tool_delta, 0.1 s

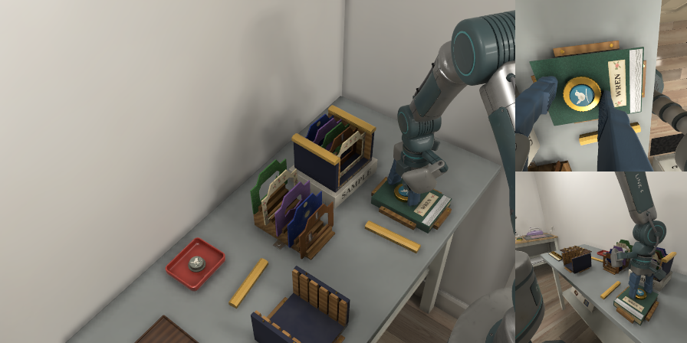R 304 1118 960, 4 100 -8, 43 -9 -90, 67. Base. Camera 1159, -5 72 69, 100 8 0

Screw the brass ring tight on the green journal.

R516496500500505439500 B500500500
